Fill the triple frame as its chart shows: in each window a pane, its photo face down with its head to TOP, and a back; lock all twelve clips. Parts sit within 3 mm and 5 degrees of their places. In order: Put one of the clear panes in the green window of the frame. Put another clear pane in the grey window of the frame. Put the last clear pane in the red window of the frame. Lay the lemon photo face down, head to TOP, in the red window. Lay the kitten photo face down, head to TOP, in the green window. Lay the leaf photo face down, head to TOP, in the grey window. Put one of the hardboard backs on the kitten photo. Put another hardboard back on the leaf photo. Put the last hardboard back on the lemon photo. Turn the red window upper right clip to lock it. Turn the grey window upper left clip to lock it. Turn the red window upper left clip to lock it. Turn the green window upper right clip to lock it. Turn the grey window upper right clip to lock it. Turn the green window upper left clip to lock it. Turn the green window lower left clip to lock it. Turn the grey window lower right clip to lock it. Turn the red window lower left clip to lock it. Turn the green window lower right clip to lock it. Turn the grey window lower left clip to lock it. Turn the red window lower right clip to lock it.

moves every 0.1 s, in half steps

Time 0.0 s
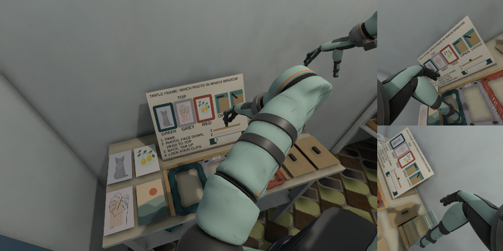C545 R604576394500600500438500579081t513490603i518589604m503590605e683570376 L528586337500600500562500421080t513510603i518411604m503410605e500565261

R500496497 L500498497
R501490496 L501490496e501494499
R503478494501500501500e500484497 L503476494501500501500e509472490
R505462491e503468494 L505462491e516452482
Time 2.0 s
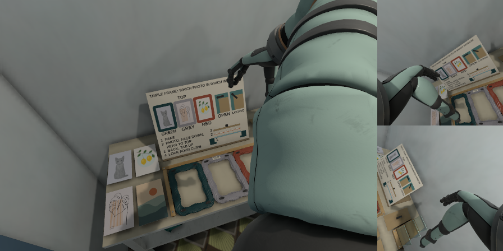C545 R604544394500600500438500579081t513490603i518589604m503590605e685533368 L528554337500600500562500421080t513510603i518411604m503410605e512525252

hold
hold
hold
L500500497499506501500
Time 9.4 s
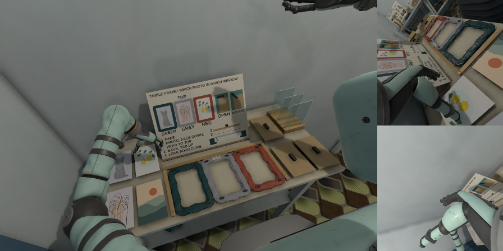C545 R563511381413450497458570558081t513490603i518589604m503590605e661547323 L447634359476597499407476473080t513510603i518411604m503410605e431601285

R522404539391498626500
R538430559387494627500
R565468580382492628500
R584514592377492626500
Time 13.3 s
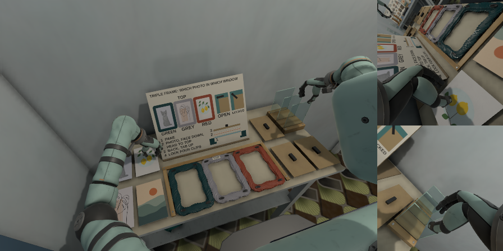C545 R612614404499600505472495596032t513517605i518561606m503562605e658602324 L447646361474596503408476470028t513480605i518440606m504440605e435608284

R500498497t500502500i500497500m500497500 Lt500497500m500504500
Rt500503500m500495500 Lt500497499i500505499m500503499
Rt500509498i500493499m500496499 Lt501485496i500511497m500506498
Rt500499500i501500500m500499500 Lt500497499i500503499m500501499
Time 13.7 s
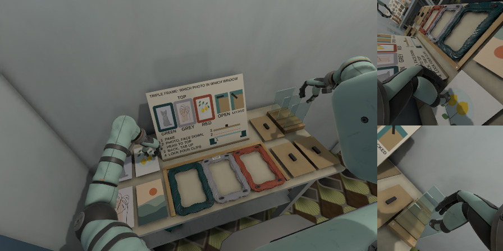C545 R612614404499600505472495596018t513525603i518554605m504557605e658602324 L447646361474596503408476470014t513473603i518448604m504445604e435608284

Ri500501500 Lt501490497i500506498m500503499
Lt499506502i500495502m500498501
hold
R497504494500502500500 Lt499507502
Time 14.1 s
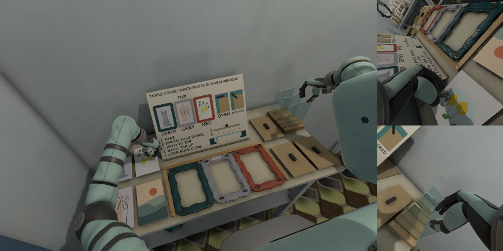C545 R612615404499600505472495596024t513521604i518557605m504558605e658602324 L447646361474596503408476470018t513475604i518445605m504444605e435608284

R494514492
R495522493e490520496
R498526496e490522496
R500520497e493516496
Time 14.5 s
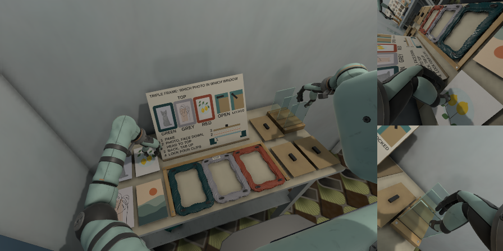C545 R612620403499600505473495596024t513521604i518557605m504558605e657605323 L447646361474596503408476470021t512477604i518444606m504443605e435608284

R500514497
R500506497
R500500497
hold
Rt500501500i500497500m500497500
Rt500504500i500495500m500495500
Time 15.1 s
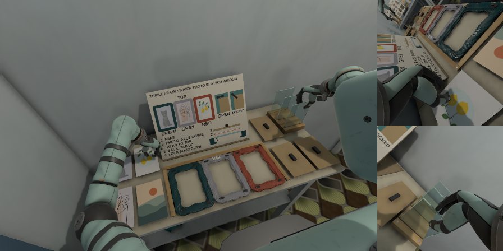C545 R612622403499600505473495596023t513521604i518557605m504557605e657607322 L447646361474596503408476470021t512478604i518444606m504443605e435608284

hold
Ri500495500m500495500
Rt500503500i500495500m500495500
Ri500495500m500495500
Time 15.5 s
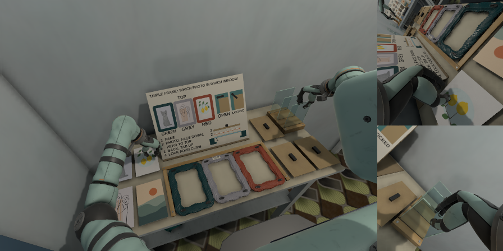C545 R612622403499600505473495596014t513525604i518551605m504551605e657607322 L447646361474596503408476470021t512478604i518444606m504443605e435608284

Rt500503500i500495500m500495500
Rt500503500i500495500m500495500
Rt500503500i500494500m500495500
Rt500503501i500495500m500495500
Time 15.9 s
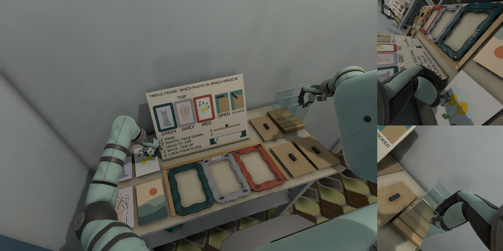C545 R612622403499600505473495596005t513528604i518545606m504545605e657607322 L447646361474596503408476470021t512478604i518444606m504443605e435608284

Rt499504501
Rt499504500
Rt500506500
Rt500505498i500496498m500498499
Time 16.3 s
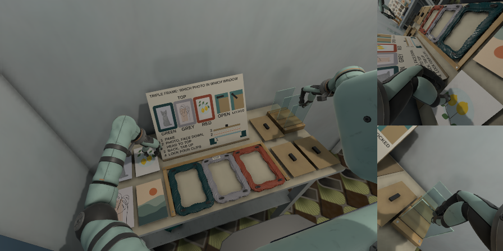C545 R612622403499600505473495596000t513531605i518543606m503543606e657607322 L447646361474596503408476470021t512478604i518444606m504443605e435608284

Rt501509497i499492497m500496498
Rt501514494i499489495m500494496
Rm500495497
R500494497
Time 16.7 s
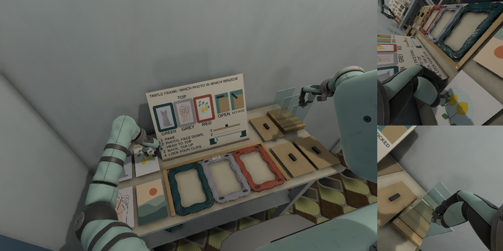C545 R612622403499600505473495596000t513532605i519540605m503541605e657607322 L447646361474596503408476470021t512478604i518444606m504443605e435608284

R500484497t502514495
R499472499i497491496
R500460500
R500450500499500499500
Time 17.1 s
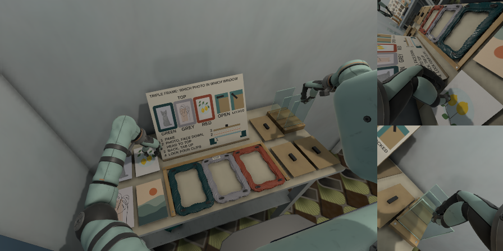C545 R612615404499600505473495596000t513532604i517541605m503541605e657604323 L447646361474596503408476470021t512478604i518444606m504443605e435608284

R499446499
R495450493
R483466477496500502500
R468482458492500500500e502486507
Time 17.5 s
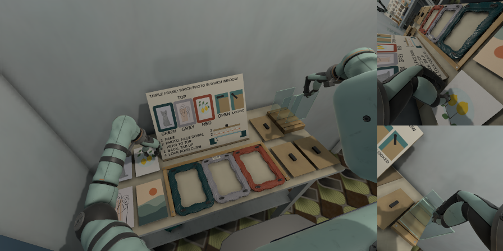C545 R609607400499600502473498596000t513532604i516541605m503541605e658597326 L447646361474596503408476470021t512478604i518444606m504443605e435608284

R452496437487498499500e500488506
R437504421484498499500
R427506417484500499500
R421506420484500499500
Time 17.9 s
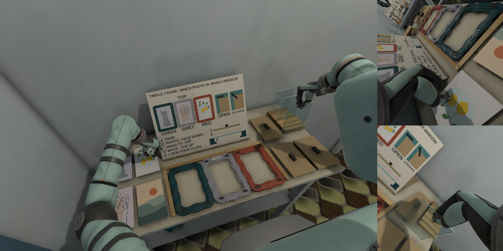C545 R595609384500600492473508596000t513532604i516541605m503541605e659592327 L447646361474596503408476470021t512478604i518444606m504443605e435608284

R416506426484498499500e472482537
R412506431486498501500e460490544
R408506438489500501500e449488551
R402506444489500501500e432490557
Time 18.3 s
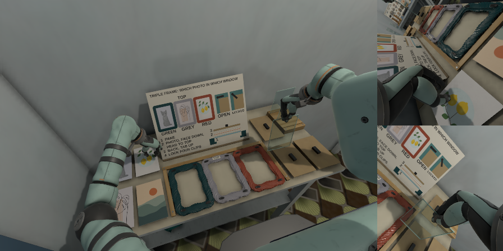C545 R575611370501599483473517595000t513532604i516541605m503541605e652588336 L447646361474596503408476470021t512478604i518444606m504443605e435608284

R401506448489498501500e421494558
R400506452492498500500e413494554
R399506454492500500500t501514495e407494548
R400504452492500500500e403494542
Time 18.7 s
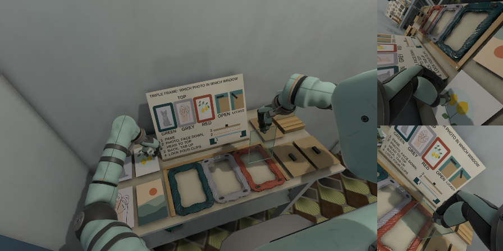C545 R553613359502597476473524593000t512532604i516541605m503541605e633586348 L447646361474596503408476470021t512478604i518444606m504443605e435608284

R403506452493498502500e402494533 L500498497
R401506454493498502500e399496528
R403506455492500500500e396498519
R403506455492500500500e397500509
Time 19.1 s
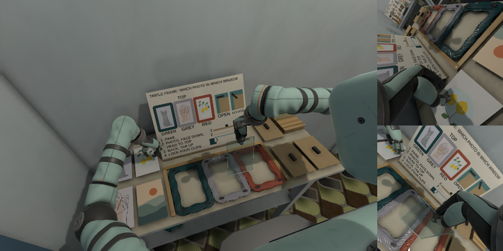C545 R531615349503595470472529591000t512532604i516541605m503541605e610584355 L447646361474596503408476470021t512478604i518444606m504443605e435608284

R401504454493500502500e398502499
R401506454493500502500e399504492
R403506455493500502500e400506485
R403506455492500503500e404510478
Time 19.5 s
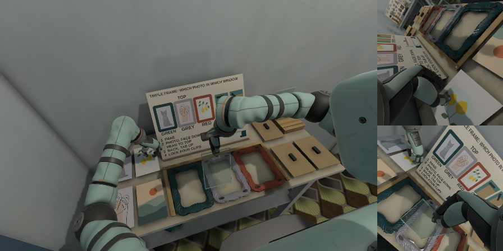C545 R509617339504594465472535590000t512532604i516541605m503541605e587583353 L447646361474596503408476470021t512478604i518444606m504443605e435608284

R407506456492500503500e408510470
R415504460494500503500e418510466
R436502469494500503500
R462500479
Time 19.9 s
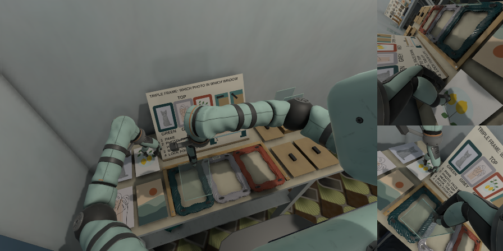C545 R492618332504592460472539588000t512532604i516541605m503541605e569584347 L446646361474597503408476470021t512478604i518444606m504443605e435608284

R484498491
hold
hold
hold
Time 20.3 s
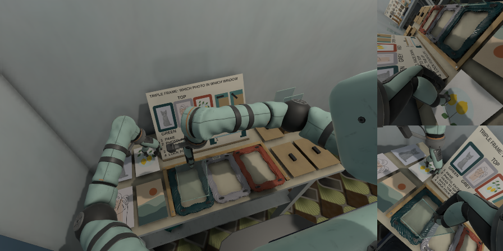C545 R490618331503592460472539588000t512532604i516541605m503541605e567584346 L447646361474596503408476470021t512478604i518444606m504443605e435608284

hold
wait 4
R504498498
R506498500
hold
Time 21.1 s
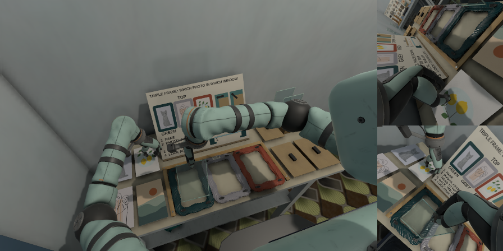C545 R491619331503592460472539588000t512532604i516541605m503541605e567584346 L447646361474597503408476470021t512478604i518444606m504443605e435608284

hold
hold
R501504499499500501500
R501510499497500503500t500514495i500490496m501497499
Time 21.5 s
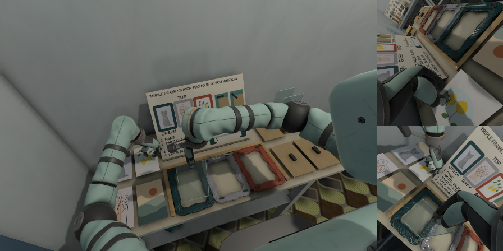C545 R490620331502591460472539587000t512532604i516541605m503541605e568585346 L447646361474597503408476470021t512478604i518444606m504443605e435608284

R500512500496500504500
R500512500496500504500
R501514499
R504514498
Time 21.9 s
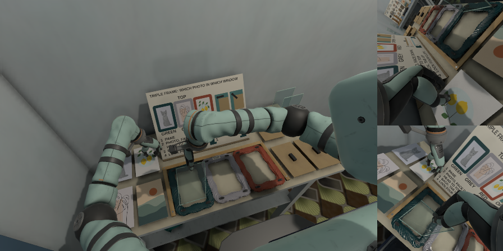C545 R490623331501591458471541587000t512532604i517540605m503542605e569589345 L447646361474597503408476470021t512478604i518444606m504443605e435608284

R507508498
R508500500501498499500
R496502496502496491500
R482504490503494484500
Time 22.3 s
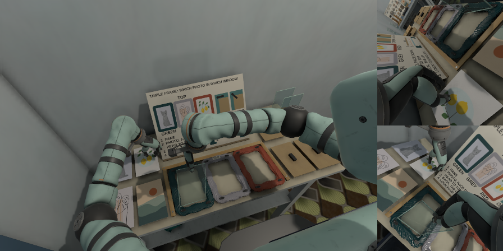C545 R489625331506591459471541586000t511532605i517540605m503542606e568589345 L447646361474596503408476470021t512478604i518444606m504443605e435608284

R488500486
R499494486501498499500
R506494487
R508496491t501511496i500493497e500508497
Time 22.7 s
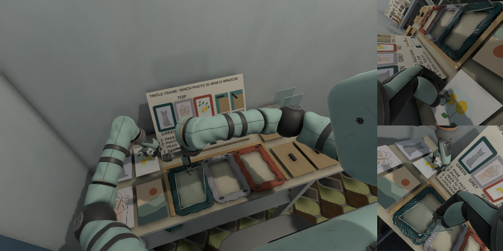C545 R489625329509591460471541586000t511532605i517540605m503542606e564587343 L447646361474597503408476470021t512478604i518444606m504443605e435608284

R507498493t500504499i500498499m500499499
R503502494t500499500i500501500m500501500
Rt500499500m500502500
R503502494t500498499i500502500m500502500
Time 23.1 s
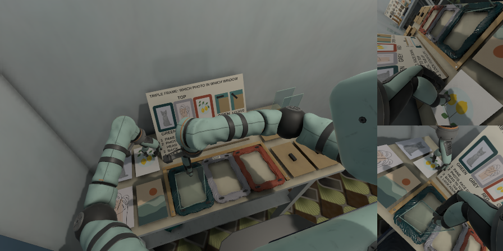C545 R489625328509591460471541586000t511530605i517542605m503544606e564588343 L447646361474597503408476470021t512478604i518444606m504443605e435608284

Rt500498500i500502501m500503500
R504498498t500495500i500508500m500507500
Rt501492500i500513500m500510500
Rt501495500i500510500
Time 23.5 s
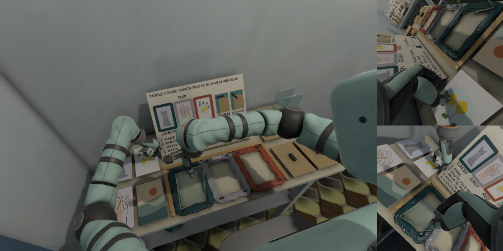C545 R489626328509591459471541586013t512525605i517550605m503551605e564588343 L447646361474596503408476470021t512478604i518444606m504443605e435608284

Rt501498500
Ri501502500
hold
hold
R503494500
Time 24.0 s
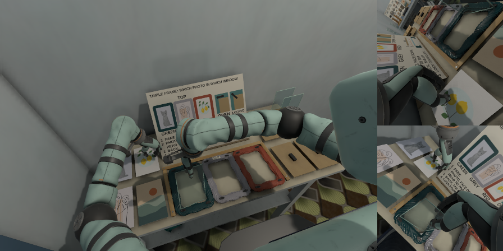C545 R489626328509591459471541586018t512524605i518554605m503554605e564588343 L447646361474597503408476470021t512478604i518444606m504443605e435608284

R501492501t500504500i500497500m500497500
Rt500506500i500495500m500495500
Ri500495500m500495500
Rt500505500i500495500m500494500
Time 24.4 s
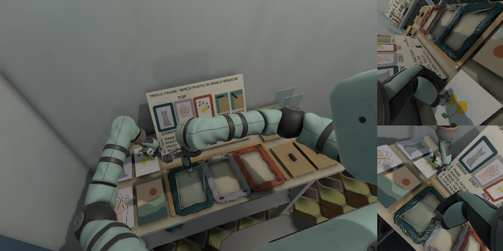C545 R489625328509591459471541586008t512529605i518550605m503550606e564587343 L447646361474597503408476470021t512478604i518444606m504443605e435608284

Rt500505500i500495500m500494500
Rt500505500i500495500m500494500
Rt500505500i500494500m500494500
Rt500502499i500497499m500499499
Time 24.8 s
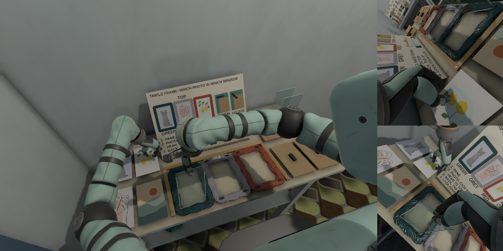C545 R489625328509591460471541586000t512533605i518544606m503545606e564587343 L447646361474596503408476470021t512478604i518444606m504443605e435608284

Rt501506497i499497498m500498498
Rt502511495i499494496m500497497
Rt502514494i499495496m501495497
hold
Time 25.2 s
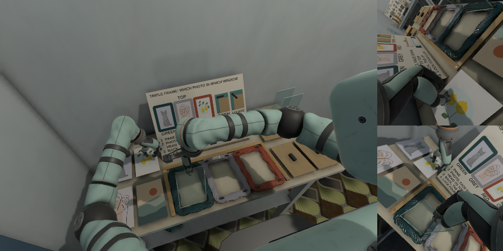C545 R489625328509591459471541586000t513534604i517544605m503544605e564587343 L447646361474597503408476470021t512478604i518444606m504443605e435608284

Ri500493497
Rt501512496i500491497
hold
R504494498
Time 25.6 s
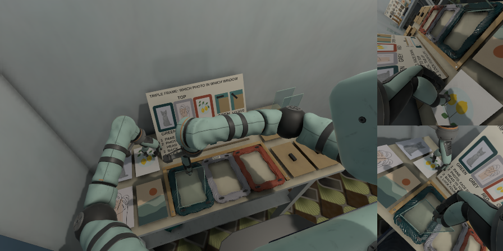C545 R489625328509591459471541586000t513535604i518544605m504544605e564587343 L447646361474597503408476470021t512478604i518444606m504443605e435608284

R504486501
R504478504499502504500
R508474512498504509500
R509472519498506511500
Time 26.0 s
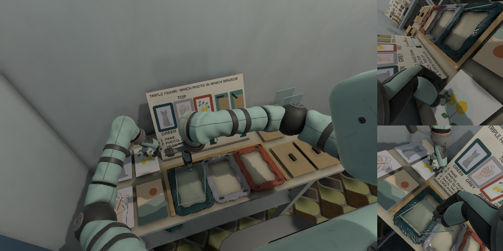C545 R489621330504591458471541586000t513535604i518544605m504544605e566586345 L447646361474597503408476470021t512478604i518444606m504443605e435608284

R508480512498504509500
hold
hold
hold
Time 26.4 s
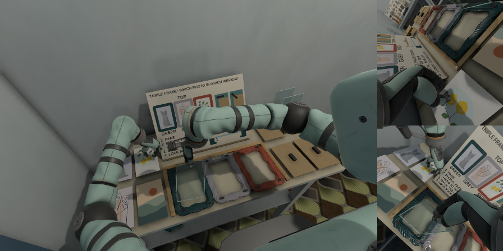C545 R490620331501591457471541586000t513535604i518544605m504544605e568586346 L447646361474597503408476470021t512478604i518444606m504443605e435608284

hold
hold
hold
R500502497500502494500
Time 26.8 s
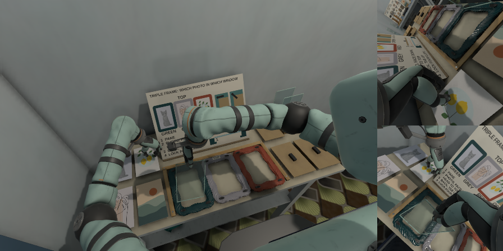C545 R490620331502590457471541586000t513535604i518544605m504544605e568586346 L447646361474596503408476470021t512478604i518444606m504443605e435608284

R498508496501502490500
R498508493501502487500
R500508494501502487500
R501512496
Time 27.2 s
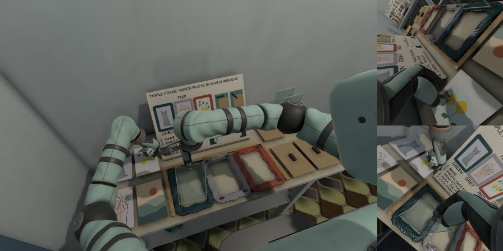C545 R489622330509590458476543587000t513535604i518544605m504544605e564583344 L446646361474597503408476470021t512478604i518444606m504443605e435608284

R503512497501500499500
R507506501
R508500500501500499500
R497502494502496491500e480502487
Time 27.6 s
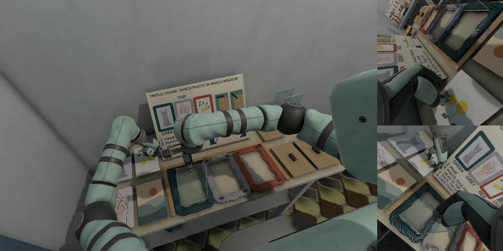C545 R490624331511590459477543587000t513535604i518544605m504544605e564584344 L447646361474596503408476470021t512478604i518444606m504443605e435608284

R484506488503492484500
R487502485
R498496487
R507494490
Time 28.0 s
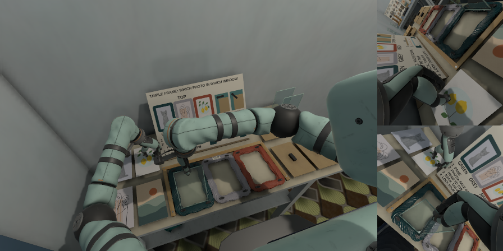C545 R487625328518590460477543587000t513535604i518544605m504544605e558583340 L446646361474597503408476470021t512478604i518444606m504443605e435608284

R509494490t501509497i499494498m500497499
R505498491t500503499i500498499m500499500
Rt500499500i500501500m500501500
R503500497t500499500i500501500
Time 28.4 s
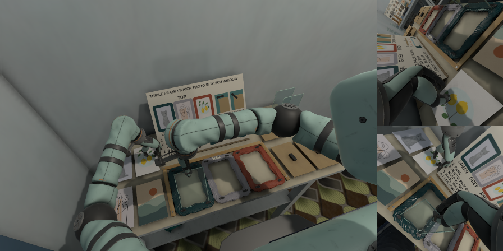C545 R488625327518590460477543587000t513533604i519545605m504545605e559583341 L447646361474597503408476470021t512478604i518444606m504443605e435608284

R503500497t500498500i500502500m500502500
Rt500498500i500502500m500503500
R504498498t500494500i500507500m500506500
Rt500493500i500508500m500507500
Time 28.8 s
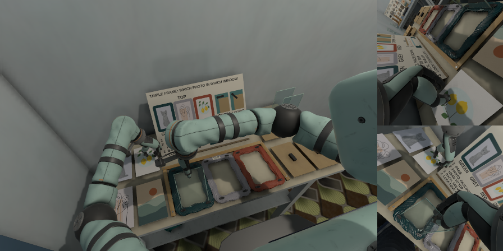C545 R488626327518590460477543587007t513530604i519549605m504549605e559583341 L447646361474596503408476470021t512478604i518444606m504443605e435608284

Ri499507500
Rt500496500m499504500
hold
hold
hold
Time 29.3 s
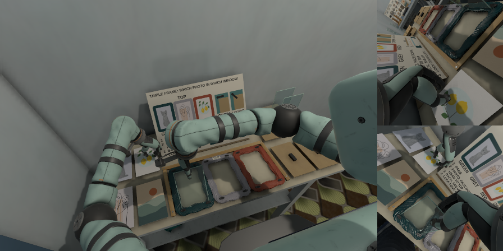C545 R488626327518590460477543587017t513525604i518554605m503555605e559583341 L447646361474597503408476470021t512478604i518444606m504443605e435608284

R502500504501500501500t500498500i500502500m500502500
R501504511503500503500t500497500i500503500m500503500
R498508517502500504500t500496500i500503500m500503500
R495512523502502504500
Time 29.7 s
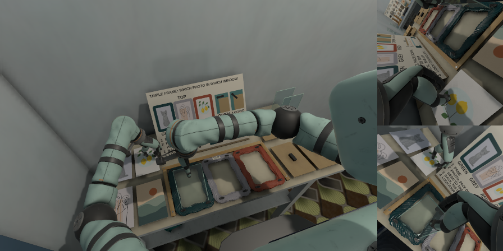C545 R487628330516591461476542588023t513522604i518557605m503557605e559585341 L447646361474596503408476470021t512478604i518444606m504443605e435608284

R496518526502500504500t500496500i500503500m500503500
R494524527502500504500
R494530527502500504500t500496500i500504500m500503500
R494536527504500504500
